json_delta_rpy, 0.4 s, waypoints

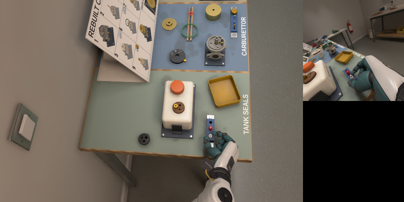R 528 -437 887, 73 -41 -55, -49 -87 1, 6, tips 15 32 124, 15 62 126, 7 44 69, -10 41 61, -22 40 55. Base. Camera 433 -139 1815, 31 -30 -90, -84 -52 -12

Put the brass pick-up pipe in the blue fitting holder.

{"arm": {"position": {"x": 0.5, "y": -0.1, "z": 4.0}, "rotation": {"roll": 0.9, "pitch": 0.4, "yaw": 0.0}, "grip": 0.10, "thumb": {"thumb_x": -0.5, "thumb_y": -2.9, "thumb_z": 0.1}, "index": {"index_x": -0.6, "index_y": 2.9, "index_z": 0.2}, "middle": {"middle_x": -1.0, "middle_y": -0.8, "middle_z": 4.6}, "ring": {"ring_x": 0.0, "ring_y": -1.0, "ring_z": 4.0}, "little": {"little_x": 0.0, "little_y": 0.0, "little_z": 3.0}}, "base": {"forward": 0.1, "left": 0.1, "turn_left": 0.0}}
